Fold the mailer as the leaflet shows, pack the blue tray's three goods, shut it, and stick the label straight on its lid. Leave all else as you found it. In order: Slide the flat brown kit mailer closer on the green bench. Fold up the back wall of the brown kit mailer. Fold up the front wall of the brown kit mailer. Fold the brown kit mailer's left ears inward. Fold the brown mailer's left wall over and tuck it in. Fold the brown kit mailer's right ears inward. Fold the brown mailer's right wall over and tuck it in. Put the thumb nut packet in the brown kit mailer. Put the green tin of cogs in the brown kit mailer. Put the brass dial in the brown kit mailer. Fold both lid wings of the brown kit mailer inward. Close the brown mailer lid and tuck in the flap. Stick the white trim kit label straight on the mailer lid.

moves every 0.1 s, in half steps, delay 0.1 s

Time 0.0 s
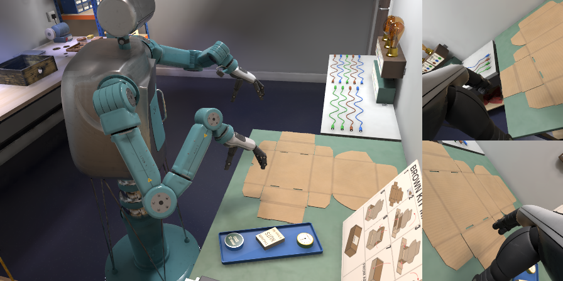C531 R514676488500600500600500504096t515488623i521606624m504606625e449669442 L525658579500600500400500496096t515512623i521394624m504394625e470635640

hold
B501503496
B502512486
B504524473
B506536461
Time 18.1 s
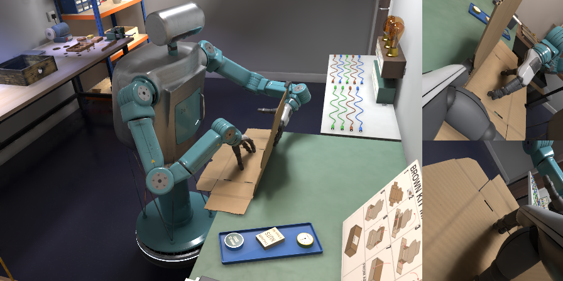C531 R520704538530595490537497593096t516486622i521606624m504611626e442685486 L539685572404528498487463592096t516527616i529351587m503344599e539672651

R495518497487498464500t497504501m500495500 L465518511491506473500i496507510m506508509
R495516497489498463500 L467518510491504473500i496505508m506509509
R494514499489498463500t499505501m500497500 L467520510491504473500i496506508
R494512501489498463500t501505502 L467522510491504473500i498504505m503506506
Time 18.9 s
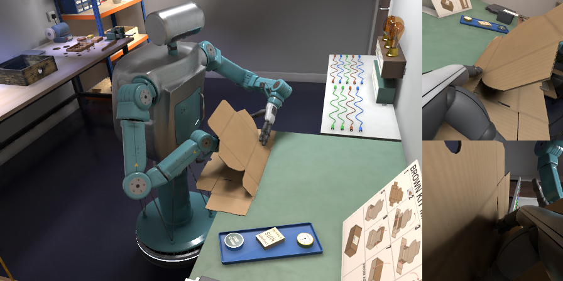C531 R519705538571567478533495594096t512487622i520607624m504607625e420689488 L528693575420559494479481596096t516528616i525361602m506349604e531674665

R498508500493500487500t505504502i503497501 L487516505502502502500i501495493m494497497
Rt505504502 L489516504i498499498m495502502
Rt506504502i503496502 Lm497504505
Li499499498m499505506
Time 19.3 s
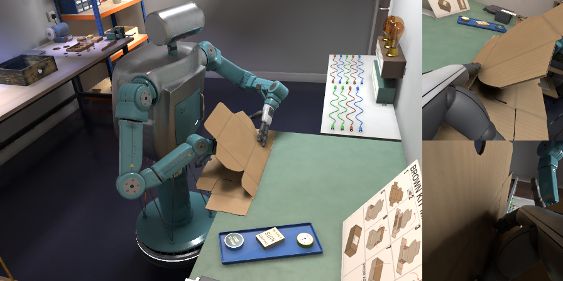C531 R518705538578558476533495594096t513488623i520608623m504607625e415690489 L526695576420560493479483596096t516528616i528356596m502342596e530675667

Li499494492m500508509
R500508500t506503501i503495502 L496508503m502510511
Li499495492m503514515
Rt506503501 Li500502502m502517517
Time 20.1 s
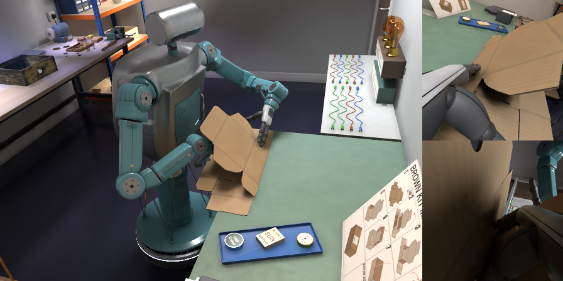C531 R518705539578558476532495595096t514488623i522606624m504607625e415689489 L526695576421560492478483596096t516528616i526357597m506348603e529675667

Ri502495502 L493508503m495511511
Rt507504501 Lm494509509
Lm494507508
Lm494506507
Ri501495502 Lm495506506
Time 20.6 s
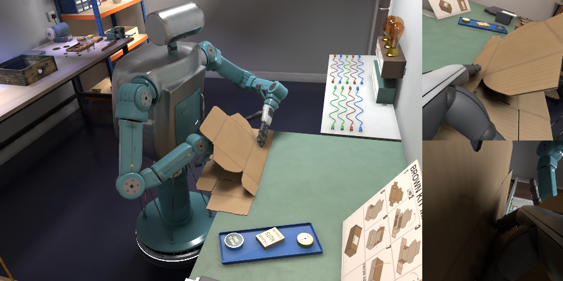C531 R518705539578558476532496595096t515487623i522606624m504607625e415689489 L526695576421561492478484596096t516528616i526357598m504347603e529675668

Lm496498498
Ri501495502 Lm497494491
hold
Lm498494491
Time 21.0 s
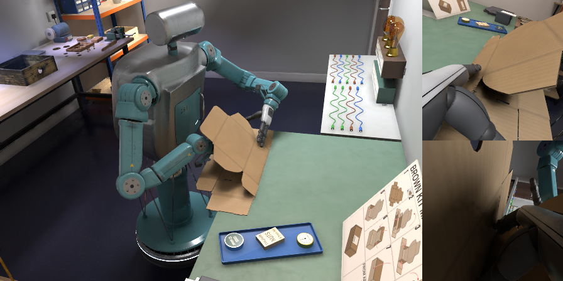C531 R518705539578558476532496595096t515487623i521605624m504607625e415690489 L525695576421560493478483596096t516528616i526357598m503344599e529675668

Lm500494491
Rt508505501 Li501496495m501494491
Rt508506501 Li501494492m502498497
Li500495492m502505507
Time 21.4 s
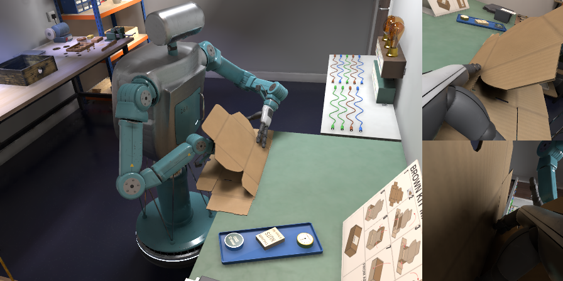C531 R518705539578558476532496595096t515488623i521605624m504607625e415690489 L525696576420560494479482596096t516528616i527355596m503338591e529675667

Rt508506502 Li500495492m501507510
Rt508505501 Li499496493m500510514
Rt508503500i502496501 Li499500500m500516519
Rt508503500 Li499505507m500516519
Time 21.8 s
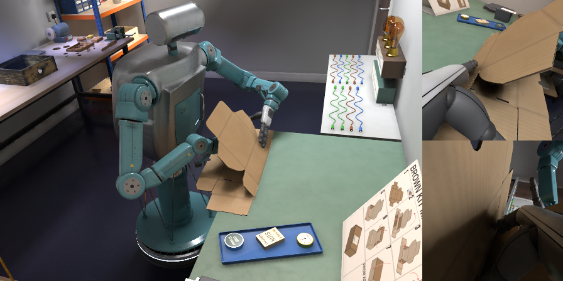C531 R518705539578557475533496594096t515489623i521605624m504607625e415690489 L525696576420560494479482596096t516528616i527349586m505341595e529675667

Rt508502500 Li500505507m499515516
Rt510502500
R502512498 L496504503m499507507
Ri502498501 L504498499m498503503
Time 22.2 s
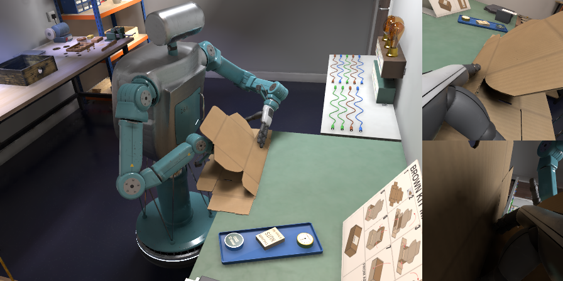C531 R518705539578557475533496594096t515490623i521605624m504607625e415690489 L526696576420560493478482596096t516528616i526357597m505347603e529675667

Rt509502500 L516488497m498501500
R506510497506500511500t508502500 L523480494506502509500m498500498
R507508497511500524500t507502500 L527478491507500517500m499499497
R509506496514500534500t505502501i501498500 L529480491509500525500i501496495m500499498
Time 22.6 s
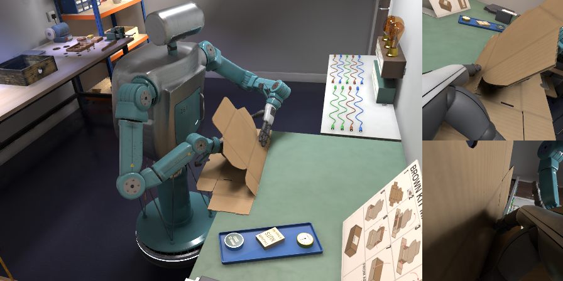C531 R518705538577559475533496594096t516490622i521605625m504607625e416690489 L528693575419558495480480596096t516528616i526357598m503347602e532674665

R511506496515500536500t504502501 L529478491509502529500i501494492m501499500
R511506494513498538500 L531480490509502529500i501495492
R511508494513498538500 L532484488509500529500i502495492
R511508494513500538500i501496501 L534488487510500531500i501499499m501501502
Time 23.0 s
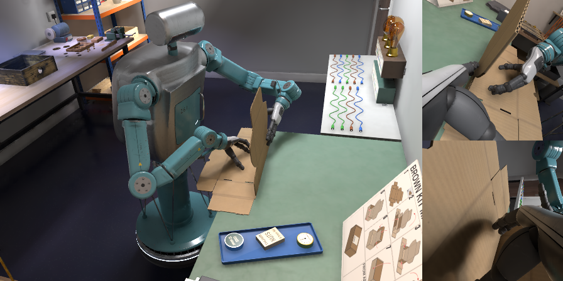C531 R519705538560578482534496594096t514490622i521605624m504607625e428688485 L534688574409542499485470594096t516528616i527352591m503346600e536673657

R511508494513500538500i501495502e551492501 L535490489510500531500i500502503m501501501
R511508494513500538500i500493502 L533494490509500527500i499505507
R511510494513500538500i500492502 L533498490508500523500i499505506
R509510494513500538500i500491502 L528502489505500515500i499504504
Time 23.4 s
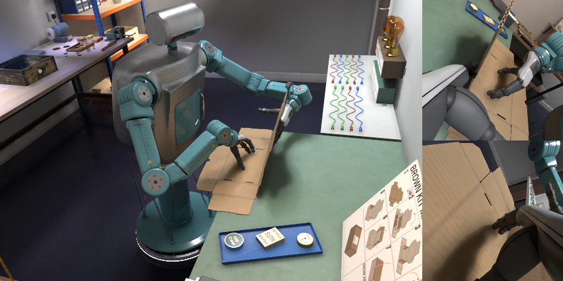C531 R520705538537592489535497594096t515490622i522604625m504607625e440685485 L541685572402521501492461592096t516528616i528353593m504347602e540672648

R509510494513500536500t504503500i500491502 L523506494
R509508494511500537500i500491502 L526508528
R509502494511500537500i500491502 L533506569
R506490497509500527500i499491502 L538506595
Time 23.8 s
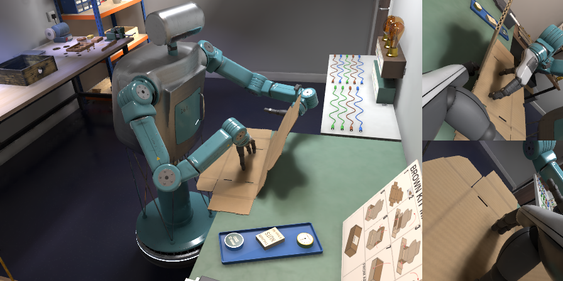C531 R521705538511599498535498594096t516490622i522601625m504607625e451682486 L546685572401514501495459591096t516528616i527357597m504347602e541671644

R502480498t499499501i499493501 L537504599e503478550
R500466498t497497501i500503500 L534504597e505476546
R500456500i500511498 L536504593e507468539
R502466500t498498500i500512497 L524504565e507474525
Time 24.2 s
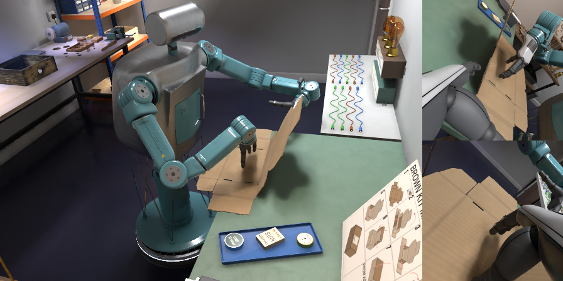C531 R521700537500600502535498594095t517490623i521593627m504607625e456679486 L554686593401515501495459591096t516528616i527357597m504347602e542667654

Ri500508498 L511500526e504486509
R500498500 L501500504
hold
hold
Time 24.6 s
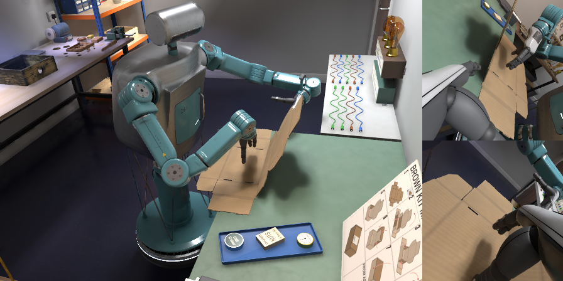C531 R521696537500600502535499594096t516488623i521606624m504607625e458678485 L557686601401515501495459591096t516528616i527357597m504347602e543663657

B499498501
B493491507
B484479516
B476468524
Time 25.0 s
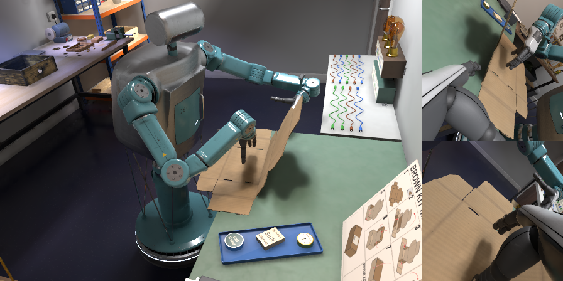C531 R521696537499600502534499594096t516488623i521606624m504607625e457678485 L556687601401514500494459591096t516528616i527357597m504347602e541663657

B470459530
B467455533
B467455533
B470460530
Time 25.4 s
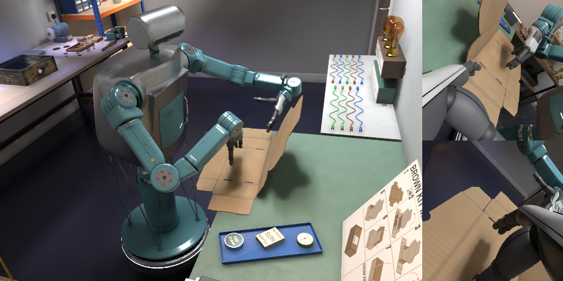C531 R506696536499600502526499597096t516488623i521606624m504607625e448678478 L536686603401515491486459590096t516528616i527357597m504347602e516663658

B476467525
B483477517
B492489508
hold
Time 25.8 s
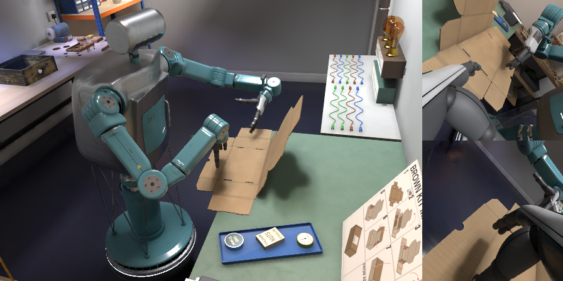C531 R493696533499600502518498598096t516488623i521606624m504607625e440678472 L517686602402515484479459589096t516528616i527357597m504347602e494663656

hold
hold
hold
hold
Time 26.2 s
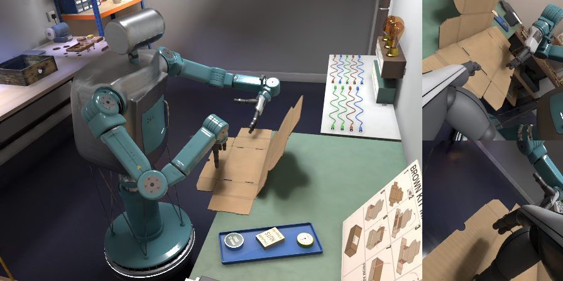C531 R493696534499600502518499598096t516488623i521606624m504607625e440678471 L517686603402515484479459589096t516528616i527357597m504347602e493663656

hold
R539498521500506500500 L460508501496490499500
R577496543500514500500 L419512503489482498500
R594494556500516498500 L399514507487478498500
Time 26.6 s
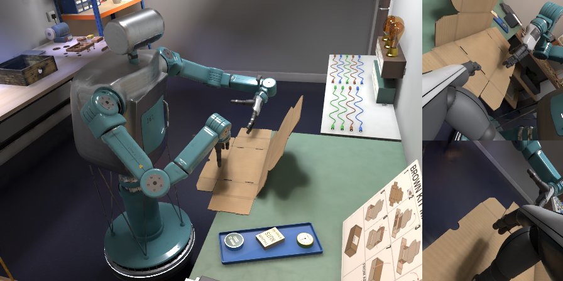C531 R501696538499600502523499597096t516488623i521606624m504607625e445676476 L509688603404515477473462589096t516528616i527357597m504347602e485666665

R595496553502516498500 L401514502487476498500
R595496551502516498500 L400512500487476498500
R593498552500516498500 L401514502487478498500e417458577
R580512546499514496500 L404524496487478498500e428456560
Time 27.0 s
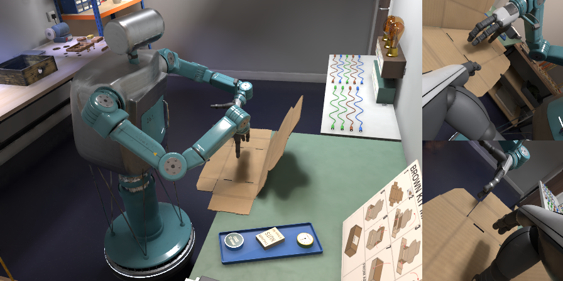C531 R521695549499600502534498594096t516488623i521606624m504607625e458669490 L488691602409514461458471586096t516528616i527357597m504347602e466661683

R563528535499512496500 L408534487486478499500e435466545
R536540520e510494522 L412540478486476499500e440484529
R514546508e500502500 L418546475487478498500e440504515
R504542499e493508493 L431554470491482498500e447530498
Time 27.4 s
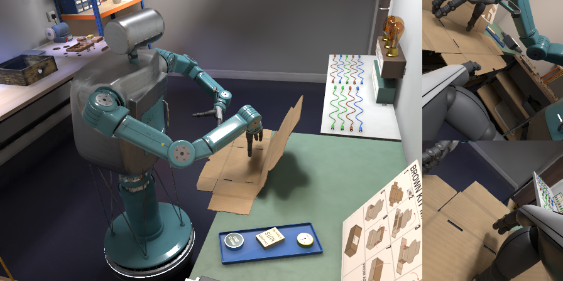C531 R529701554500600502538498592096t516488623i521606624m504607625e461667496 L472698599416511446445479581096t516528616i527357597m504347602e456657689

R502534498e492510500 L451562464494488499500e456552482
R500522498e494508501 L477566453e477568464
Re496506501 L502562445500498500500e497572452
L528542432e519564448
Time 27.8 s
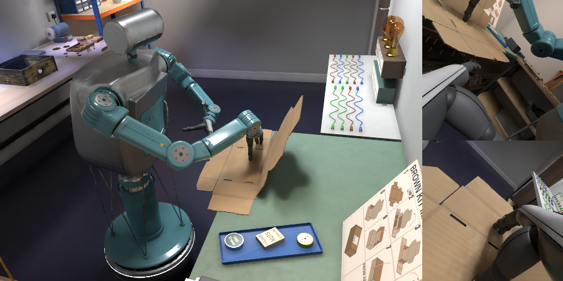C531 R530705554502600503538497592096t516487623i521606624m505606625e461667496 L463710590420509440439482578096t516528616i527357597m504347602e447667686

Rm499501501 L541520427e533552449
Rt499502501 L534506451
hold
Rm498502501
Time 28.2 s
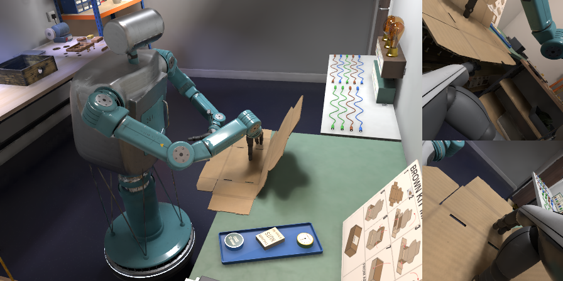C531 R530705554502600503538496592096t516487623i521606624m505606625e461668496 L470715578420509440439482578096t516528616i527357597m504347602e451678676

hold
Rt499503501 L502500500
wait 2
Rt499503501 L504500501
Rm498502500
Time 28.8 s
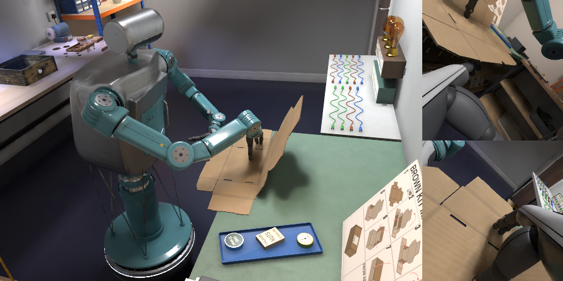C531 R529705554502600503538496592096t515487623i521606624m504606626e461668495 L470715578421510440439482577096t516528616i527357597m504347602e451678676

Rm498503500
hold
Rt499504501
hold
L504488499
L507466495
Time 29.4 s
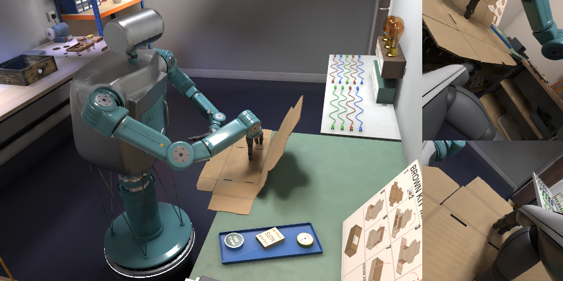C531 R529705554502600503538496592096t515487623i521606624m504606625e461668495 L470714578421510440439482577096t516528616i527357597m504347602e452678676

L509448492
L511440494i500499500
L511438494i501500501
L513440493i504501502
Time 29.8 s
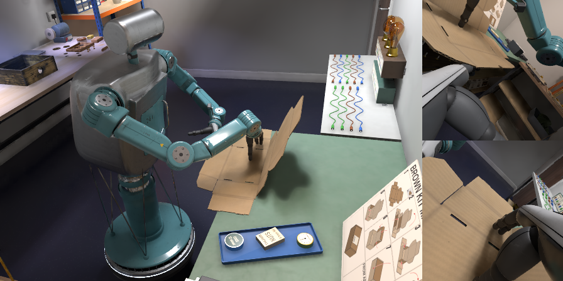C531 R529705554502600503538497592096t515487623i521606624m504607625e461667496 L471705577421510440439481577096t516528616i525356596m504347602e454674679

Rt500506502 L517444493i506502502
L529448491i509501501
Rt500506502m500501500 L541456490i509499498
L548464487i508496493
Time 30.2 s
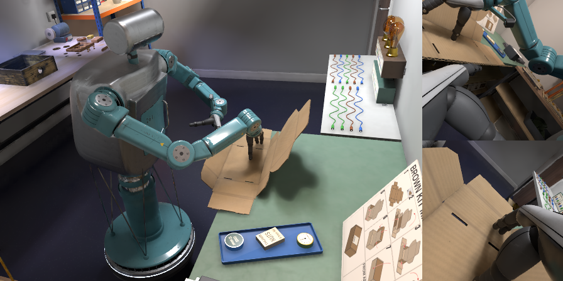C531 R530704554502600502538497592096t515487623i521606624m503608625e461667496 L474693576421509440439481577096t516528616i527359600m504347602e458670681

L556478485i506495492
L560490485i501494492e534512473
Rm500499501 L558502485i493494492m502497497e531514472
L552512486i493494492m504494495e525516471
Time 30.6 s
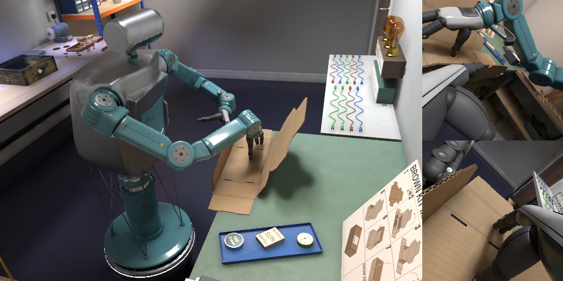C531 R530705554502600502538497592096t515488623i521606624m503608625e461667496 L486688573420509440440481578096t516528616i532356596m502351606e466672675

Rm501498501 L543518490i496498497m506492492
L537520491i500500499m505488485
Rt501504501m501497501 L528518495i501500501m501490487
Lm495492490
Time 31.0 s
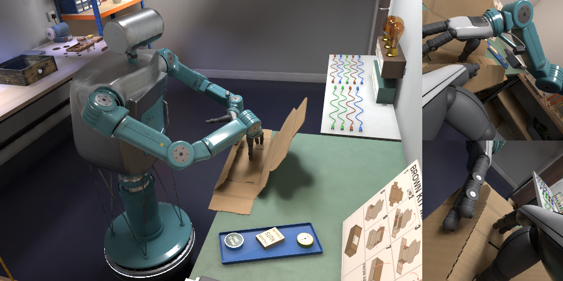C531 R530705554502600502539497592096t515488623i521606624m504608625e461667496 L493690570420509441440482578096t516528616i526355596m509348604e469674671

Li500500499m488494491
Rm501496502 Li500502502m483495491
Lm483495491
Rt501505502 Lm483495490
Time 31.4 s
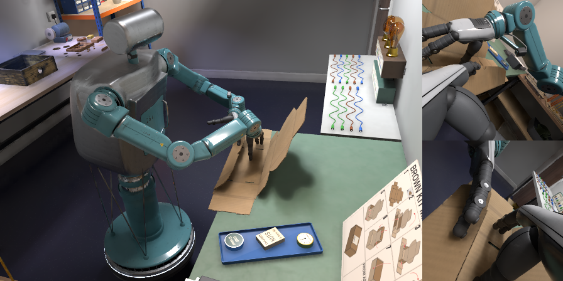C531 R530705554502600502539497592096t515487623i521606624m504608625e461667496 L494690570420509441440484578096t516528616i527356596m507347602e470675670

Rm501495501 Lm483494491
Lm483496494
Rm501495501 Lm485500499
Rm501495501 Lm487498497
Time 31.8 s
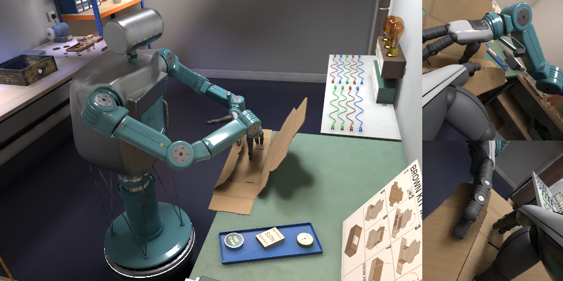C531 R530705554502600503539497592096t515487623i521606624m504608625e461667496 L494690570420510441440485579096t516528616i527357597m503347602e469675670

Rm501494501 Lm489497495
Lm491495493
Rt501506501 Lm493493490
Lm495491488
Rm501493502 Lm496490486
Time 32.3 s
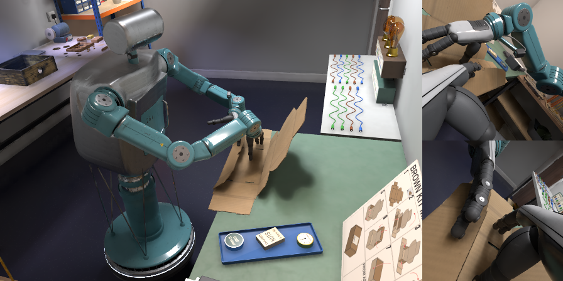C531 R530705554502600503539497592096t515487623i521606624m504608625e461667496 L494690570420510440440485578096t516528616i527357597m503348604e469675670

Lm497489485
Rt501507502 L508510500m496491487
Rt501507502 Lm495494491
Rt502508502m501492501 Lm494495491
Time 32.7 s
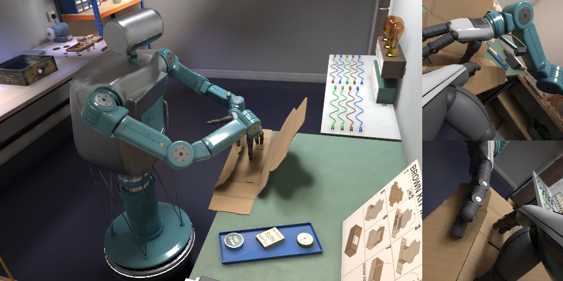C531 R530705554502600502539497592096t515487622i521606624m504608625e461667496 L494690570420509441440484578096t516528616i527357597m506347602e469675670

Rt502509502 Lm493495491
Rt502508502m501492501 Lm492493490
Rt501507501m501491502 Lm491492490
Rt501505501 L499506504m490496496
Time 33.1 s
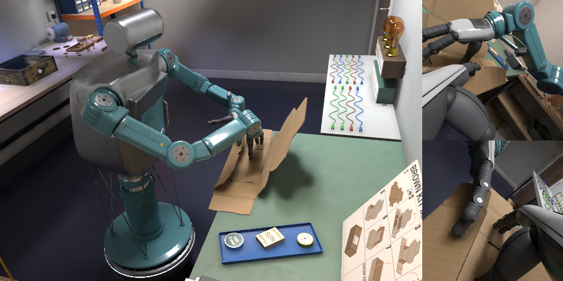C531 R530705554502600502538497592096t515488623i521606624m504608625e461667496 L494690570420509441440484578096t516528616i527357597m505348602e470675670

L483500507m490499500
L472496511m491501502
L464496513m495501501
Rm500491502 L460498514m501500500
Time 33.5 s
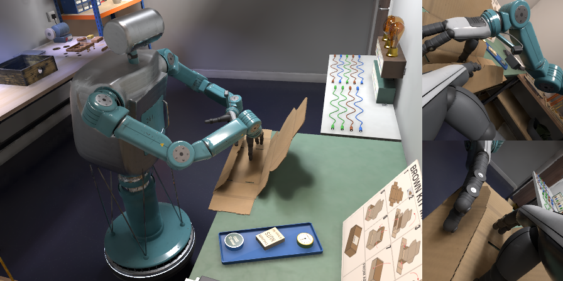C531 R530705554502600502538497592096t516487622i521606624m505607625e461667496 L490689571421510440439483578096t516528616i527357597m499347603e468673673

L460500514m508495494
L464504513m513493492
L466510513m516494491
L472514513m512495491
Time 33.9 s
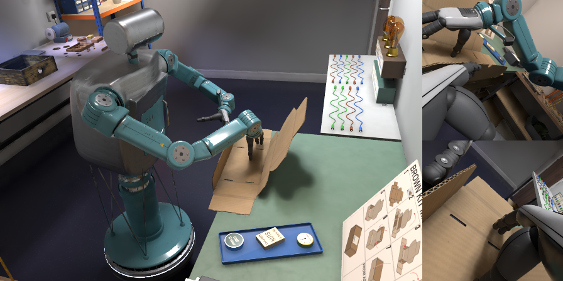C531 R530705554502600503538497592096t515487622i521606624m504607625e461667496 L482688574421510440439482577096t516528616i527357597m505346601e463670679

Rt500505501 L478518514m500499498
Rm500491501 L486516511m491503504
Lm490504507
hold
